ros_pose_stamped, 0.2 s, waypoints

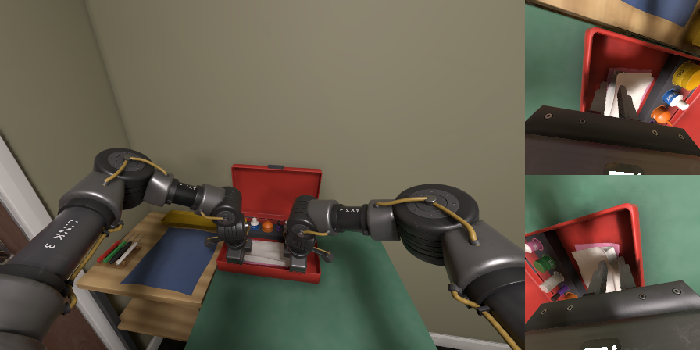R 619 11 37, 34 2 -94, -94 -7 -34, 20. L 606 202 38, 34 2 -94, 94 7 34, 20. Base. Camera 141 21 611, 87 20 -45, 22 -98 0
right_pose: {position: {x: 0.6193, y: 0.0114, z: 0.0373}, orientation: {x: -0.721, y: 0.671, z: -0.118, w: 0.126}}
right_gripper: {position: 0.0203}
left_pose: {position: {x: 0.6064, y: 0.2024, z: 0.0381}, orientation: {x: 0.670, y: 0.722, z: 0.126, w: 0.120}}
left_gripper: {position: 0.0200}
base: {forward: 0.0000, left: 0.0000, turn_left: 0.000}

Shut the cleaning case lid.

right_pose: {position: {x: 0.6077, y: 0.0097, z: 0.0631}, orientation: {x: -0.721, y: 0.672, z: -0.112, w: 0.125}}
left_pose: {position: {x: 0.5945, y: 0.2017, z: 0.0649}, orientation: {x: 0.674, y: 0.719, z: 0.124, w: 0.114}}
